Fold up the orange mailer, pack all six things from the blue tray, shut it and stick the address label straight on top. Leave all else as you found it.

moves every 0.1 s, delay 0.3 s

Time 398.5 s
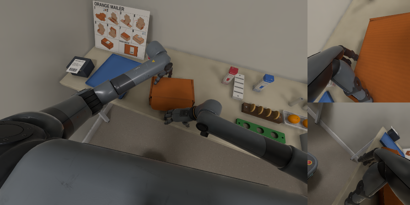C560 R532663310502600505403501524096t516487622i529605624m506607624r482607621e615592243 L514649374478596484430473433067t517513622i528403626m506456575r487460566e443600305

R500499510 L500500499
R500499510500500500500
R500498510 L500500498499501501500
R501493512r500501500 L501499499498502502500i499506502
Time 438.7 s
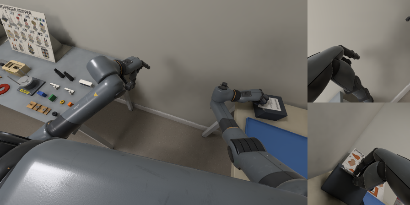C560 R643649337579559484558419489003t517536624i524556625m506557625r487540567e576610266 L485616352514597522448526419071t517513622i529395624m506456575r487460566e404606264

Rr500500497
Rt501509496r500500497
Rt501509497r500500497
Rr500500497
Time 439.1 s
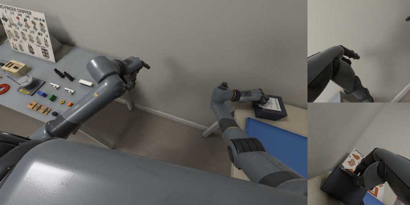C560 R643649337580558484557419489000t517540623i524555625m506555625r487540564e576610266 L485616352514596522448526419071t517513622i529395624m506456575r487460566e404606264

Rr500500497
hold
R500500500r500501498
R498496500
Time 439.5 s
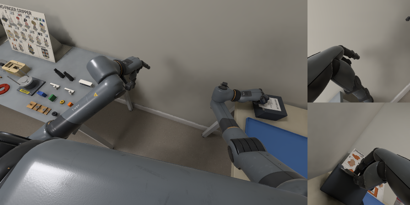C560 R644649337580558484557419489000t517540623i524555624m506555625r487540560e576610266 L485616352514597522448526419071t517513622i529395624m506456575r487460566e404606264

R497491500
R494486501t501508497r500501499
R492480501
R493476501
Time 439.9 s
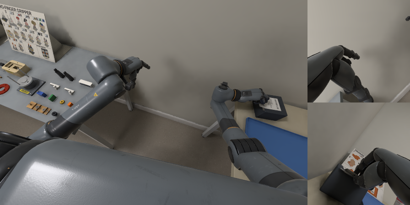C560 R643648337579559484558419489000t517540623i524554624m506554625r487541558e576611264 L485616351514597522448526419071t517513622i529395624m506456575r487460566e404606263

R495473501t501509497i500494497r500501499
R496472502
R495471501
R494469501
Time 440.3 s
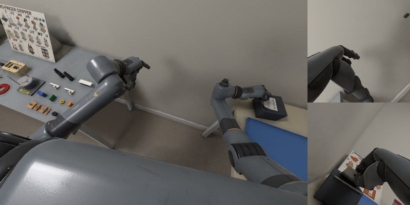C560 R641639338579559484558419489000t517540622i524554624m506552624r487542557e577612261 L485616352514597522448526419071t517513622i529395624m506456575r487460566e404606264

R494469501
R495470501
R495470501
R495470501
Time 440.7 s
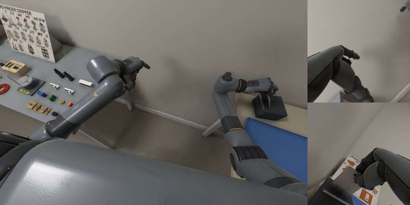C560 R638627338579559484558419489000t517541622i524554624m506552624r486543557e578613260 L485616351514597522448526419071t517513622i529395624m506456575r487460566e404606264

R495477501
R497488500
hold
hold
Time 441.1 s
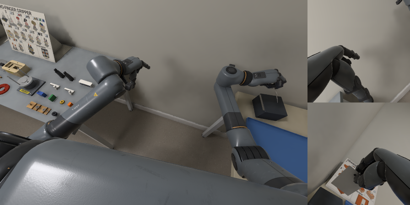C560 R636614339579559484558419489000t517541622i524554624m506552624r486543557e579612260 L485616351514597522448526419071t517513622i529395624m506456575r487460566e404606264

hold
R487500501501492499500
R472499501501484498500
R466498500502481497500
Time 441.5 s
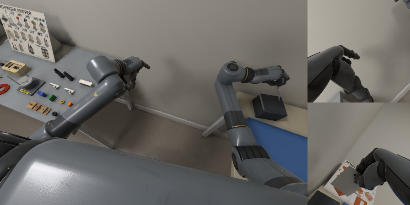C560 R636612339579559484558419489000t517541622i524554624m506552624r486543557e579612260 L485616351514597522448526419071t517513622i529395624m506456575r487460566e404606264

R467498500502481497500
R467499500501481498500
R468500501501481498500
R469500501502481498500
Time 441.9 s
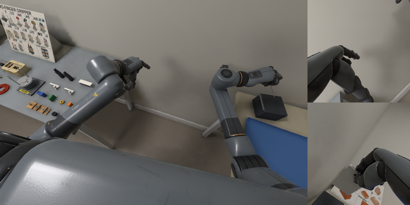C560 R625612340582557503557418499000t517541622i524554624m506552624r486543557e578617248 L485616352514597522448526419071t517513622i529395624m506456575r487460566e404606264

R468499501502481498500
R468499500502482498500
R468499501502481498500
R469499501502481498500e514496479
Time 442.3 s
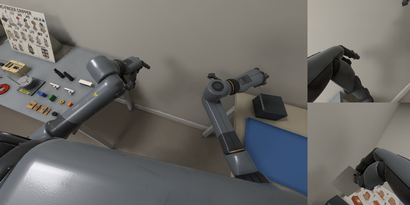C560 R611611341579554527553416513000t517541622i524554624m506552624r486543557e579619236 L485616351514597522448526419071t517513622i529395624m506456575r487460566e404606263

R469499501502481498500
R470500501501481497500
R470500501501481497500
R469499502502481498500
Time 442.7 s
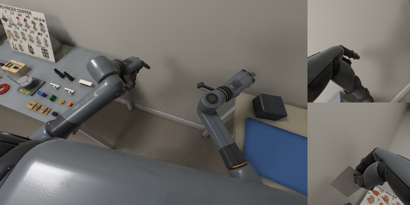C560 R597611342570551550545414525000t517541622i524554624m506552624r486543557e584618227 L485616352514597522448526419071t517513622i529395624m506456575r487460566e404606264

R469499502502481498500
R470499502502481498500
R470499502501481498500
R471499502501481498500
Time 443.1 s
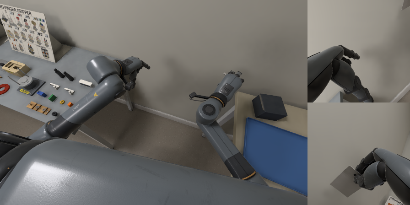C560 R583610343555547569533412534000t517541622i524554624m506552624r486543557e590615222 L485616352514597522448526419071t517513622i529395624m506456575r487460566e404606264

R470498502502481498500
R470499502502481498500e520487503
R470499502502481498500e520486506
R471499503501481498500
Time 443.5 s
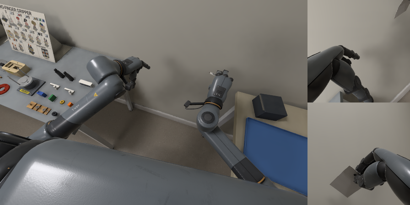C560 R569610345536544582520410539000t517541622i524554624m506552624r486543557e597611220 L485616351514597522448526419071t517513622i529395624m506456575r487460566e404606264

R472499503501482498500
R483498502501488499500
hold
hold
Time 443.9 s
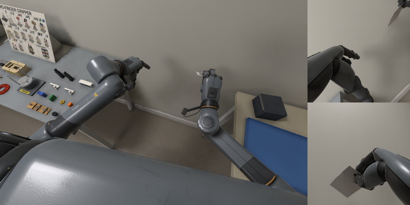C560 R555609346513541590506409541000t517541622i524554624m506552624r486543557e604606223 L485616351514597522448526419071t517513622i529395624m506456575r487460566e404606263

R500500500
hold
B500500496
B499500490
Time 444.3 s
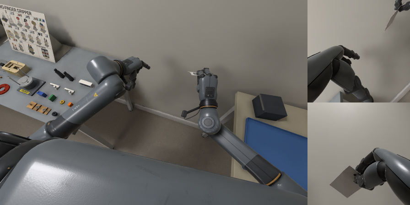C560 R552609346507541591503409541000t517541622i524554624m506552624r486543557e605605224 L485616352514597522448526419071t517513622i529395624m506456575r487460566e404606263

B497500481
B496500473
R501499498 L501499499 B496500465
B495500459
R501500500 B494500453
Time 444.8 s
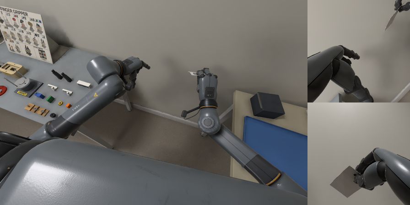C560 R552609346507541591503409541000t517541622i524554624m506552624r486543557e605605222 L485617351514597522448526419071t517513622i529395624m506456575r487460566e405606264

L501500500 B494500446
B493500440
B492501436
R501500499 B491501431
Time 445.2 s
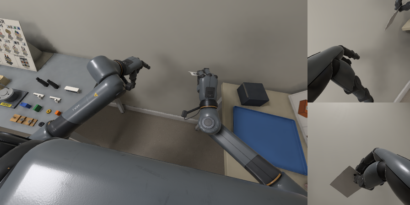C560 R553609346507541591503409541000t517541622i524554624m506552624r486543557e605605221 L485616351514597522448526419071t517513622i529395624m506456575r487460566e405607265

B491501426
B490501423
B490501419
B490501417
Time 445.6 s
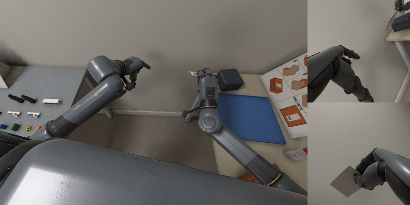C560 R553609346507541591503409541000t517541622i524554624m506552624r486543557e605605220 L485616351514597522448526419071t517513622i529395624m506456575r487460566e405607266

L501500500 B490501415
B489501414
B489501414
B489501415
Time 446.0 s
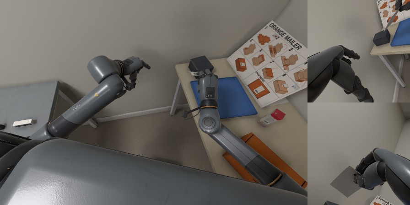C560 R553609346507541591503409541000t517541622i524554624m506552624r486543557e605605220 L485616352514597522448526419071t517513622i529395624m506456575r487460566e406607266

B490501416
B490501418
L499500500 B490501420
B491501424
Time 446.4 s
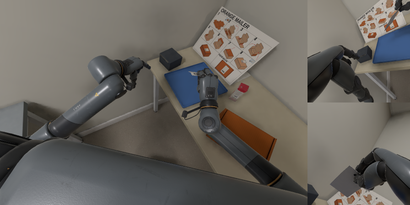C560 R553609346507541591503409541000t517541622i524554624m506552624r486543557e605605220 L486616352514597522448526419071t517513622i529395624m506456575r487460566e406607266

B491501428
B492501432
B492501437
B493501442
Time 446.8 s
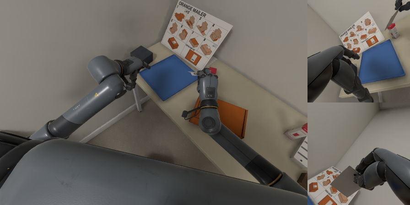C560 R553609346507541591503409541000t517541622i524554624m506552624r486543557e605605221 L485616352514597522448526419071t517513622i529395624m506456575r487460566e405607266

B494501450
R499500500 L499500500 B495501456
R499500501t501508497i499493497m500496498 B495501462
L499500500 B496501469
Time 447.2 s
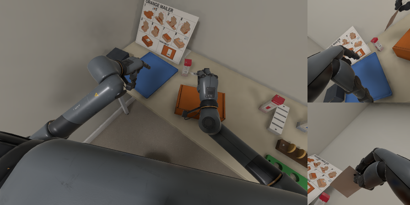C560 R553609346507541591503409541000t517541622i524554624m506552624r486543557e605605222 L485616352514597522448526419071t517513622i529395624m506456575r487460566e405607265

B497501476
R499500500 L499500500 B498501484
B499501491
L499500500
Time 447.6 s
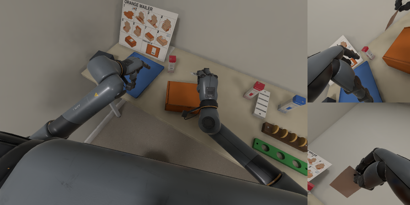C560 R553609346507541591503409541000t517541622i524553623m506552624r486543557e605605223 L485616352514597522448526419071t517513622i529395624m506456575r487460566e404607264

hold
hold
hold
B500500500
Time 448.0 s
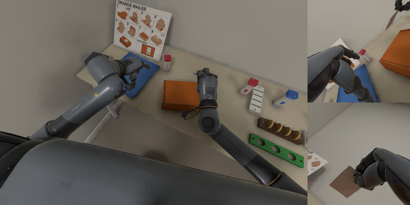C560 R552609346507541591503409541000t517540622i524553623m506552624r486543557e605605224 L485616351514597522448526419071t517513622i529395624m506456575r487460566e404606263

Lt518489503i501493497m500500505r500500502
Lt548461497i502482491m500489531r500501516
Lt559432480i503470480m500446549r499474547
Lt536414460i503472478m500404527r494424545
Lt495421455i502483485m500406492r492404514
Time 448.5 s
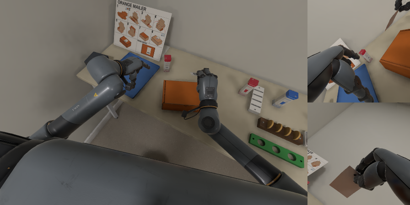C560 R552609346507541591503409541000t517540622i524553623m506552624r486543557e605605224 L485616351514597522448526419067t528507624i529391622m506456579r487460568e404606263

Lt477450471m500445476r493428486
Lt485483491i501496495m500488491
Lt493498502i500499499m500508507r499490491
Lt495507510i499510509m500551522r502522513
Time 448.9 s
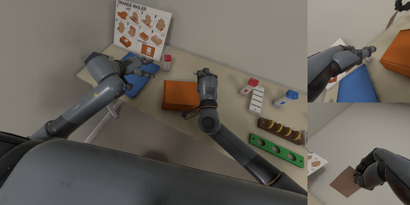C560 R552609346507541591503409541000t517540622i524553623m506552624r486543557e605605224 L485616351514597522448526419033t574409580i533361602m506357611r480377613e404606263

Lt488513515i498520516m500594498r507576513
Lt479518514i497526517m500591456r508599475
Lt479515509m500553443r505570441
Lt486508503i499511505r501525448
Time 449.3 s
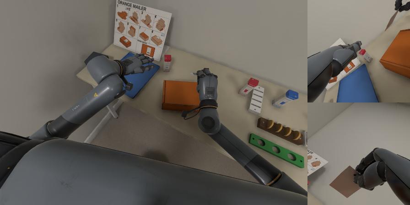C560 R552609346507541591503409541000t517540622i524553623m506552624r486543557e605605224 L485616351514597522448526419012t560404583i532366606m506386625r480375612e404606263

Lt494505502m500501489
Lt497502501m500500494r500499494
R498503500 L502501500500501500500m500499495
R491518498 L511510503500507500500t499501501r500500499
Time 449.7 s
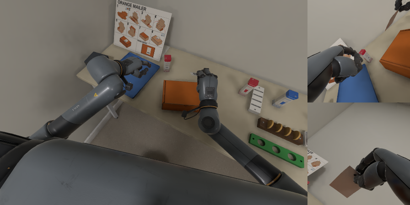C560 R552609346507541591503409541000t517540622i524553623m506552624r486543557e605605224 L485616351514597522448526419000t537421594i530389620m506461570r487463562e404606263

R484534497500501500500 L520519506500513499500t500500499
R483539497 L524523508501515499500t500500499
R486536498 L526524508501516499500
R493529499 L526524507501516499500
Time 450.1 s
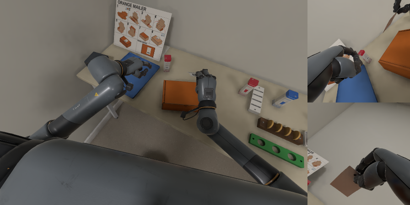C560 R550614346507541591503409541000t517540622i524553623m506552624r486543557e602608225 L488619352515597521442526423000t535423595i530390621m506460565r487462559e404606266

R498522500 L526524506501516499500
R500513500 L526524506500516499500
L526524507500516499500
L526524508501516499500
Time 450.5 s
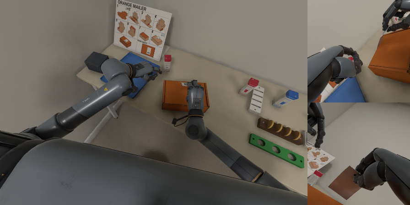C560 R545628345508540591503409540000t517540622i524553623m506552624r486543557e599611227 L499629355521596518426528438000t535422594i530390621m506460565r487462559e406605274

L524522507501515499500
L515513504500510499500
L506504501
hold
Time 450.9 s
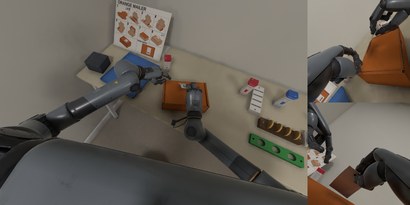C560 R545631345508541591503409541000t517540622i524553623m506552624r486543557e598611227 L511640358525596513414528457000t535422594i530390621m506460565r487462559e411602286

hold
hold
hold
R499503502500500497500
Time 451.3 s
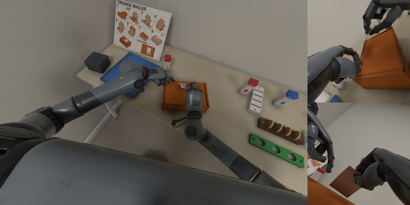C560 R545631345508541591503409541000t517540622i524553623m506552624r486543557e598611227 L513642359527596511412529463000t535422594i530390621m506460565r487462559e412601288

R498506504500500494500
R498509503499500495500
R499512499
R499513495
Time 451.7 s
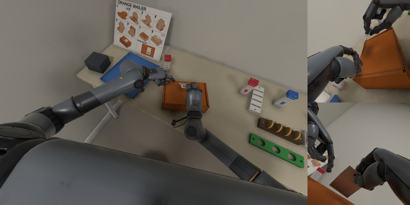C560 R545631345509540591500409541000t517540622i524553623m506552624r486543557e598611228 L513642359527596511412529462000t535422594i530390621m506460565r487462559e411601288

R499513493
R499514493
R500515493
R500515494t500508498
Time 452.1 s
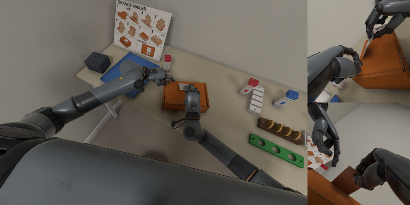C560 R544636344510541591498409541000t517540622i524553623m506552624r486543557e597612228 L513642359527596511412529462000t535422594i530390621m506460565r487462559e412601288

R500514494
R500508496
R500503499
hold
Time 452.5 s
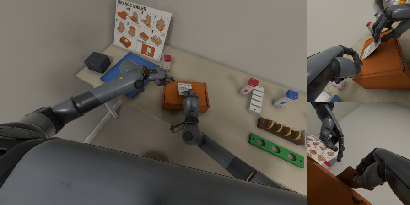C560 R544643342510541591497409541000t517540622i524553623m506552624r486543557e596612228 L513642359527596511412529462000t535422594i530390621m506460565r487462559e412601288

hold
L515506498
L529512497
L535514496
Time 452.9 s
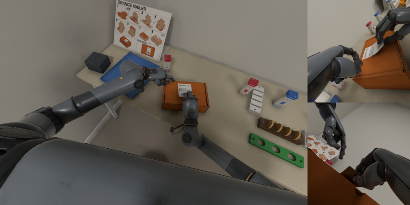C560 R544644341510541591497409541000t516541623i524553623m506553624r486543557e596612228 L513642359527596511412529462000t535422594i530390621m506460565r487462559e412601288

L531514496
L524513497
L516511498
L508510499
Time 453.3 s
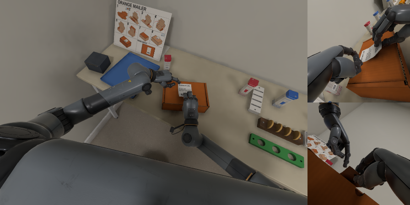C560 R544644341510541591498409541000t516541623i524553623m506553624r486543557e596612228 L525647357527596511412529462000t535422594i530390621m506460565r487462559e422606289

L503510500
L500510500
L500509499
L499507499
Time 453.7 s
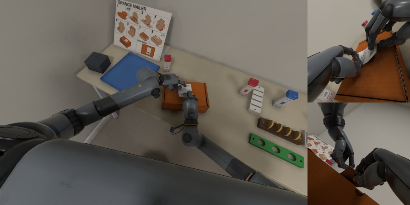C560 R544644341510541591498409541000t516540623i524553623m506553624r486543557e596612228 L531652357527596511412529462000t535422594i530390621m506460565r487462559e426608289

hold
hold
L500504500i500504502
hold
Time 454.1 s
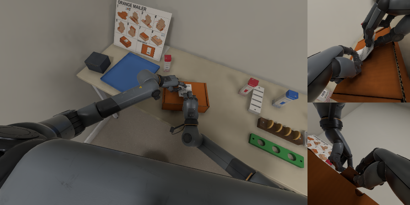C560 R544644341510541591497409541000t516540623i524553623m506552624r486543557e596612228 L531654357528595512412530463000t535422594i530387619m506460565r487462559e427609289

L500507500i499505502
L500510500i499506502
L500511500
L500512500i499507503
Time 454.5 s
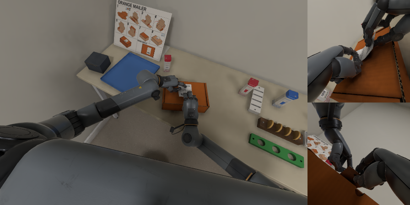C560 R544644341510541591497409541000t516540623i524553623m506552624r486543557e596612228 L531654357528595512412531463000t535422594i530387620m506460565r487462559e427609289

Li499507503
Rt502509497i499493498m500496499
Li499509504
hold
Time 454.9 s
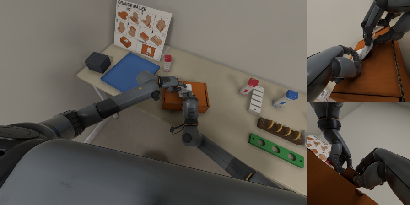C560 R544644342510541591497409541000t516540623i524553623m506552624r486543557e597612229 L531655357530594513413533463000t535422594i530387619m506460565r487462559e427609289

Rt501508498i500494498 L500511500i499510504
R500500501t500503499i500498499m500499499 L500513500i499510504
R500499501t500499500i500501500m500501500 L500514500i499511504
R501498501i500502500m500502500
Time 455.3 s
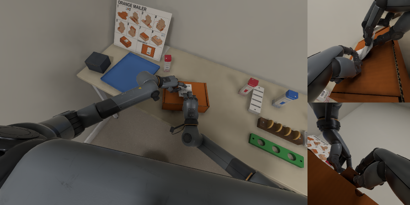C560 R544644342510541591497409541000t516540623i524553624m506552625r486543557e597612229 L531654358531594513413533463000t535422594i530387619m506460565r487462559e427609289

R501498501t500499500i500503500m500503500 L500515500
R501498501500500500500t500499499i500503500m500503500 Lt500501501i499512504
R501498501t501495499i501506500m500507500r500499502 L500515500i499513504
R502497501t501489499i501511500m500513500r500499505 L500516500i499514505
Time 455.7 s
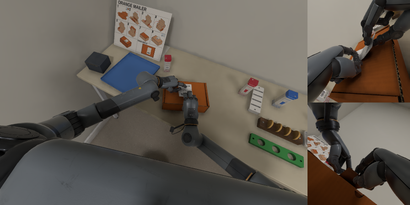C560 R544643342510541591497409541000t516537624i524554624m506553625r486543557e597612229 L531655358532594513414534463000t535422594i530387619m506460565r487462559e427609289

R502497500t502488499i501510501r500499505
R502498500t501491499i501507501r500499506 Li498515505
R501498499t501495499r500499505 Li498516505
R501499499r500499504
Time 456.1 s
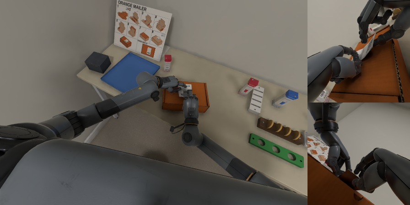C560 R544642342510540591497409541020t517527624i525563624m506564625r487542560e597612229 L532655358532594513414535463000t535422594i530387619m506460565r487462559e427609289

Rt500501500 Lt500501501i498516505
Li498517505
Rt500503500 Lt500501501
Rt500504500
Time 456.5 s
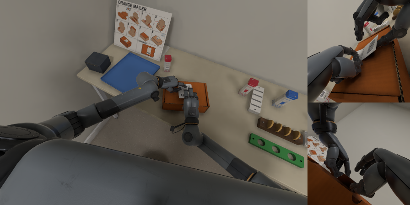C560 R544641342510540591497409541032t518519623i525568625m506568625r487540566e597612228 L532655358533594513414535463000t535423594i530388620m506460565r487462559e427609289

Li498517505
R501501497t499504500 Li498518505
R501501493
R501501491
